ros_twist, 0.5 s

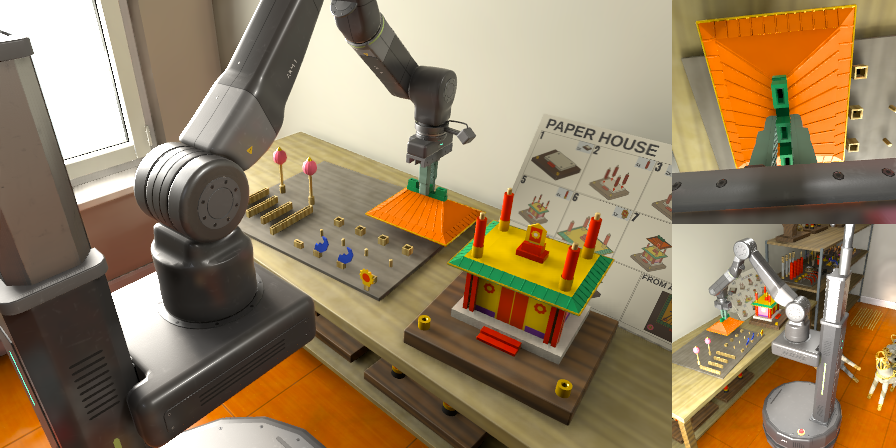R 617 -15 115, 0 0 -100, -100 -6 0, 12. Base. Camera -261 -605 651, 61 61 -52, 70 -72 -2

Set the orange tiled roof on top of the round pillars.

twist: {linear: {x: -0.027, y: -0.055, z: 0.221}, angular: {x: 0.00, y: 0.00, z: 0.00}}
gripper: {position: 0.007}
cmd_vel: {linear: {x: 0.000, y: 0.000}, angular: {z: 0.000}}
